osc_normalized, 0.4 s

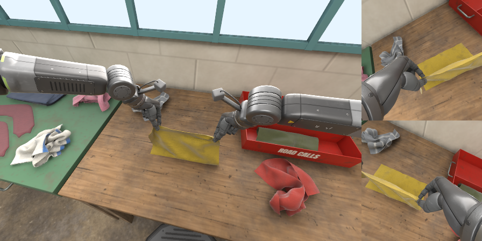R 406 -96 940, -26 35 -90, 93 -14 -33, 0, tips 16 40 123, 16 55 124, 6 45 63, -10 43 56, -22 42 51. L 445 119 941, -35 -21 -91, -93 15 33, 0, tips 15 -40 124, 16 -54 124, 6 -45 63, -10 -43 56, -22 -42 51. Base. Head 4 46. Camera 93 6 1379, 66 5 -75, 7 -100 0

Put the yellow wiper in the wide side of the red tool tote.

[0.137, -0.022, -0.170, 0.032, 0.199, -0.008, 1.00, 0.000, 0.000, 0.000, 0.000, 0.000, 0.000, 0.000, 0.000, 0.000, 0.000, 0.000, 0.000, 0.000, 0.000, 0.000, 0.163, -0.020, -0.169, 0.035, 0.201, -0.003, 1.00, 0.000, 0.000, 0.000, 0.000, 0.000, 0.000, 0.000, 0.000, 0.000, 0.000, 0.000, 0.000, 0.000, 0.000, 0.000, 0.000, 0.000, 0.000, 0.000, 0.000]
